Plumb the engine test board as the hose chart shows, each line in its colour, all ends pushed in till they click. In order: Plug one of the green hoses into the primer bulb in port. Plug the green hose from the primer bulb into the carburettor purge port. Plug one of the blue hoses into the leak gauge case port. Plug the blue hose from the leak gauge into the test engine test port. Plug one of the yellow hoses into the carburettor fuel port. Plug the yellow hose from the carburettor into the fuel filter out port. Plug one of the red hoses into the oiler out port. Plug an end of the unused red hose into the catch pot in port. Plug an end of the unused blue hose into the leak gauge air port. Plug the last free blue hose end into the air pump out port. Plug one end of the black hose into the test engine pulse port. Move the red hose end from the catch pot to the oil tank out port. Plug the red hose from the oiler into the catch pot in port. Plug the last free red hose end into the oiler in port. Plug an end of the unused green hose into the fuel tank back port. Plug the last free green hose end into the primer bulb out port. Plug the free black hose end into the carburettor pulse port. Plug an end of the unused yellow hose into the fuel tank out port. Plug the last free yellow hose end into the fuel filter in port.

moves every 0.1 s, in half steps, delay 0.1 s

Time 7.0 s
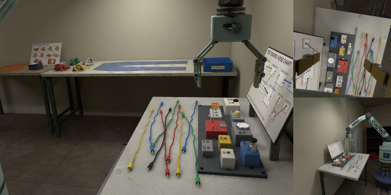C518 R567562463500600500402500519176e470420427

hold
R500496500
R500488500e500488500
R500476500e500476500
R500464500e500464500
R500456500e500458500
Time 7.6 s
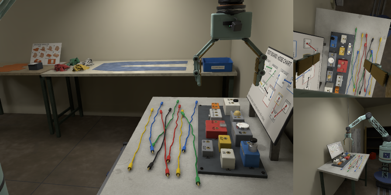C518 R567558463500600500402500519176e470416427

R500446500e498452498
R500446500e498452498
R500452500e500456500
R500458500e500458500
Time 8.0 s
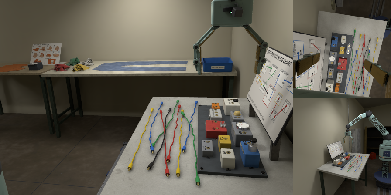C518 R567547463500600500402500519176e469406427

R500460500e502460500
R500458500e500458500
R500460500e502458500
R500458500e500458500
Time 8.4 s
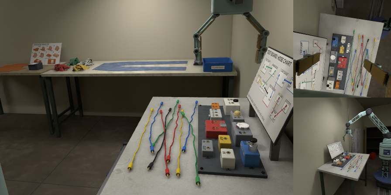C518 R567539463500600500402500519176e469397427

R500460500e500458500
R500458500e500458500
R500460500e500458500
R500460500e500458500
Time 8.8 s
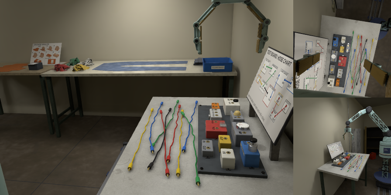C518 R567530463500600500402500519176e469389427

R500458500e500458500
R500458500e500458500
R500458500e500458500
R500460500e502458500
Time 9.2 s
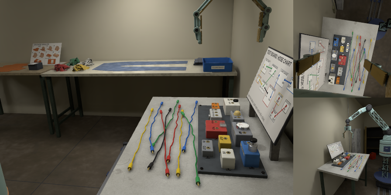C518 R567521463500600500402500519176e469380427

R500464500e504460501
R500476500e504468501
R500490500e502482502
R500498500
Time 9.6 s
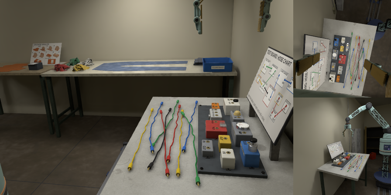C518 R567515463500600500402500519176e470373427

hold
hold
hold
hold
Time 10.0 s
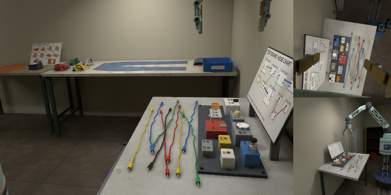C518 R567515463500600500402500519176e470373427

B503500500
B510500500
B518500500
B527500501
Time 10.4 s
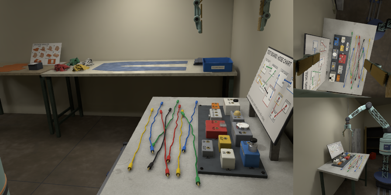C518 R567515466500600500402500519176e470373430

B535500501
B543499501
B549499500
B555500501
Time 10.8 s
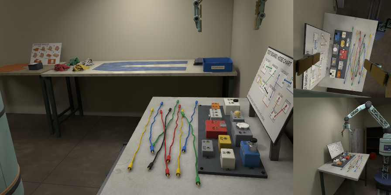C518 R571515483500600500402500519176e474373447

B560500501
B564499501
B567499501
B569499501
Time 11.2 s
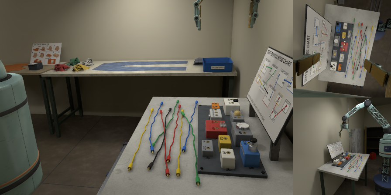C518 R576515509500600500402500519176e479373473

B570499501
B570500501
B569500501
B567499501
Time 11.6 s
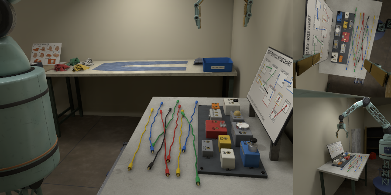C518 R580515538500600500402500518176e484373501

B564498501
B560499501
B554500501
B548499501
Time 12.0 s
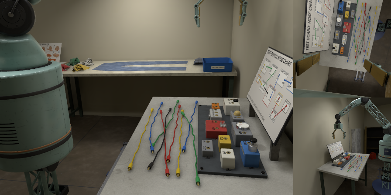C518 R585515563500600500402500518176e489374526

B541499501
B534500500
B526499500
B518499500
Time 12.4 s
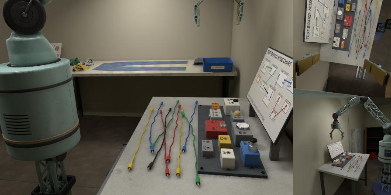C518 R588515578500600500402500518176e492373541

B509500500
hold
hold
hold
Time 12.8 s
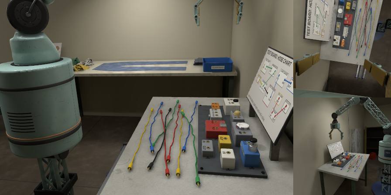C518 R589515580500600500402500518176e492373543

hold
hold
hold
hold
R496504490500500500460
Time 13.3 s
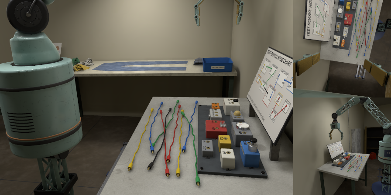C518 R589515580500600500402500518176e492373543

R493508479500500500460
R488514463498500500460
R482520448496500501460
R475530429490500502460
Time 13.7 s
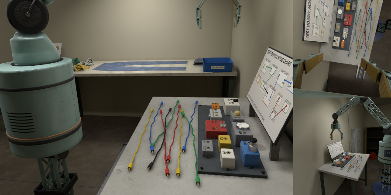C518 R587517575500600499402500518142e492372540

R470534414486500502460
R468538404482498503460
R466540398480498503460
R464540398478500503460
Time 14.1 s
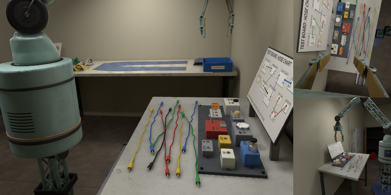C518 R581525557499600491401500517088e491370535

R464540398478500503471
R466542398478498503500
R466542398476498504500
R466542398476500504500
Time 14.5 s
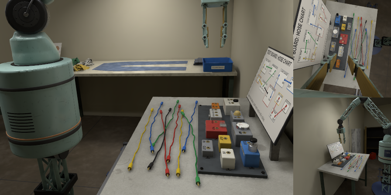C518 R573534536497598478401500516052e493371531

R466542398478500503500
R465542396478500503500
R463540397476498504500
R466542400476498502500
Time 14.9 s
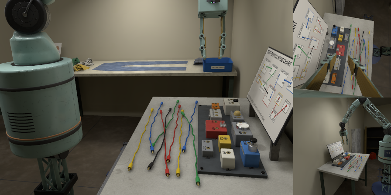C518 R566542514495594466401500516052e497373527

R466544400478498501500
R464542398478500503500
R464540398478500503500
R466542398478498501500
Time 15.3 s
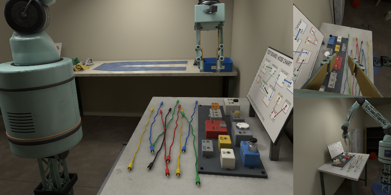C518 R558551494493588454401500515052e502377522

R467544398478498501500
R466542398478498501500
R466542398476498504500
R466542398476498502500
